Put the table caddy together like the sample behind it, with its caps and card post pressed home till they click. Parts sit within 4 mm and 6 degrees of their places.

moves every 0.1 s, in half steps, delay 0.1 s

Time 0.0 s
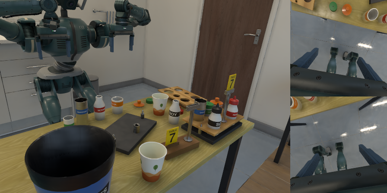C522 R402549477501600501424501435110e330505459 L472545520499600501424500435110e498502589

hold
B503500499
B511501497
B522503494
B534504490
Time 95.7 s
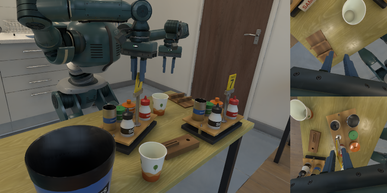C522 R497551415501600501411501545019e422500404 L533565497499600501401499515029e556518567

R502500499497498499481
hold
R500500500500500500500
hold
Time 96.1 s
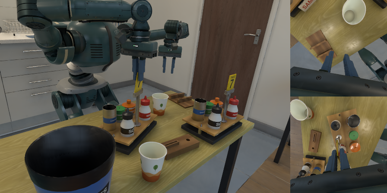C522 R497551415501600500410501545005e422500404 L533565498499600501401499515029e556518567

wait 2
R500500500
R500498500502500499500
R500498500503500498500
R500496500507500495500
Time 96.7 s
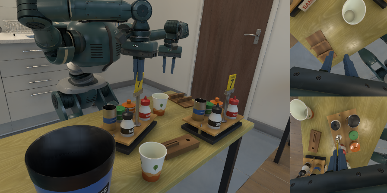C522 R497551415502600501410501545002e422500404 L533565497499600501401499515029e556518567

R500496500509500496500
R500498500509500496500
Re494500499
R500498500503500498500
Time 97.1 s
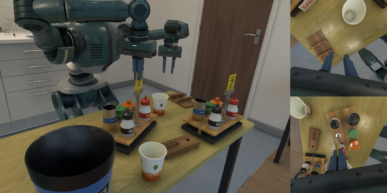C522 R497551415504600507411501545002e420501403 L533565497499600501401499515029e556518567

R501498502
hold
hold
R500502500503500498500
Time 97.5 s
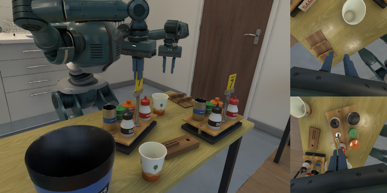C522 R497550415505600508411501545002e420501403 L533565497499600501401499515029e556518567

R499504498508500497500
R499506498511498495500
R499506498513498494500
R498508497513500494500
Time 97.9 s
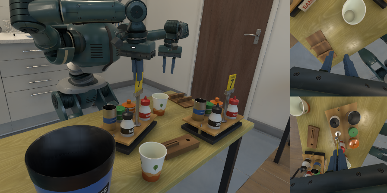C522 R496551415508599513410501544002e418503402 L533565497499600501401499515029e556518567

R498510497513500494500
R501510497509500496500
R501506497505500497500
hold
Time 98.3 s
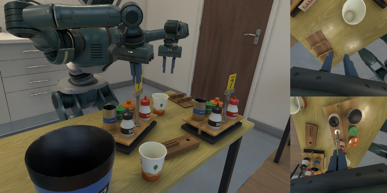C522 R496553414511597521410501544002e416506400 L533565497499600501401499515029e556518567

R500500500
hold
hold
R500500500500500500517
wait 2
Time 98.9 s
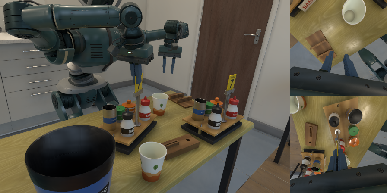C522 R496553414512597521410501544003e415506400 L533565497499600501401499515029e556518567

hold
hold
hold
hold
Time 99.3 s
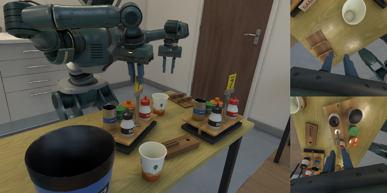C522 R496553414512597521410501544019e415506400 L533565497499600501401499515029e556518567

hold
hold
hold
hold
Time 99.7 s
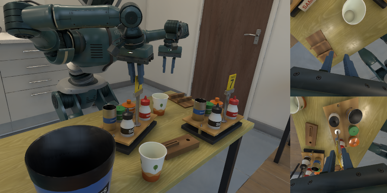C522 R496553414512597521410501544019e415506400 L533565497499600501401499515029e556518567

hold
hold
hold
R500492500
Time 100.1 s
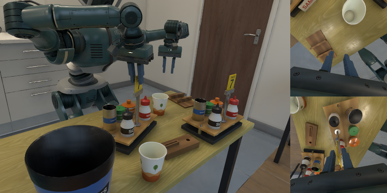C522 R496553414512597521410501544019e415506400 L533565497499600501401499515029e556518567

R499482498
R497468499
R494458499
R481454504498500501500
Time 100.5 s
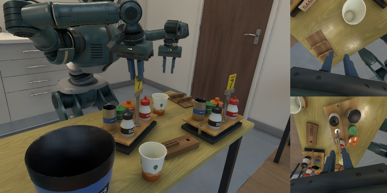C522 R496549414512597522410501544019e415505400 L533565497499600501401499515029e556518567

R463456510497500502500e471474507
R437466518493500505500
R416478526490500507500
R402492530489500505500
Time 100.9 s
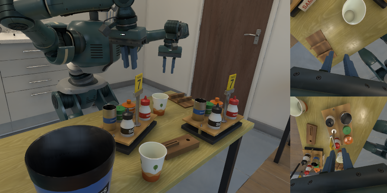C522 R488540416510598519410501544019e409500401 L533565498499600501401499515029e556518567

R394500533487500506500
R392502533488500508500e417506506
R393504534488500508500e419508509
R394504533488500508500e423516511
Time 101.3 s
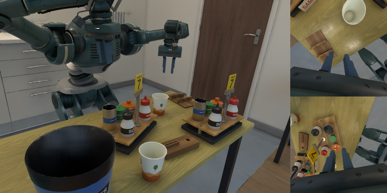C522 R466539423506599510410501544019e391501402 L533565497499600501401499515029e556518567

R402504530490500507500e431520513
R426504523492500506500
R452502515496500505500
R476500507
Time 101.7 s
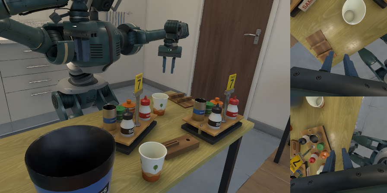C522 R445540429503600502410502544019e376505404 L532565498499600501401499515029e556518567

hold
hold
hold
hold
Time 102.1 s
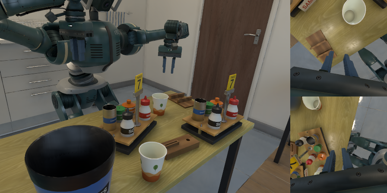C522 R442540430501600501410500544019e374506405 L533565498499600501401499515029e556518567

hold
hold
hold
hold
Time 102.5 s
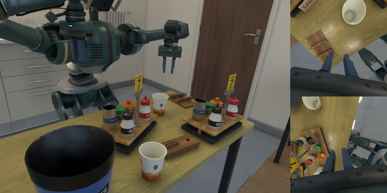C522 R442540430501600502410500544019e374506405 L533565497499600501401499515029e556518567

hold
hold
hold
hold
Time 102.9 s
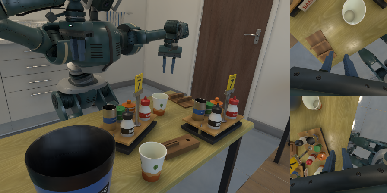C522 R442540430501600502410500544019e374506405 L533565497499600501401499515029e556518567

done
